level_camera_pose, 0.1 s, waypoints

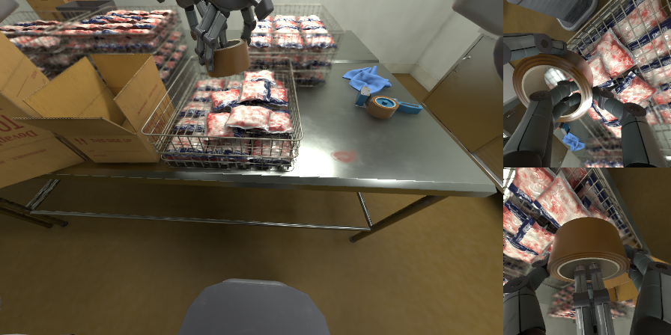R -58 150 431, -26 94 22, -67 -1 -74, 95, tips 0 -56 146, 12 56 147, -12 57 147. L -92 157 463, 27 95 -14, -70 29 65, 10, tips 0 13 145, 12 -13 147, -12 -15 146. Camera 484, -1 80 59, 100 1 0
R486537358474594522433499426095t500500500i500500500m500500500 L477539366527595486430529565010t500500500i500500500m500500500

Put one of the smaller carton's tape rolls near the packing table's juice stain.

R486537358474594522433499426081t500525499i500479500m500481501 L477539366527595487431529566013t500502500i500499500m500498500
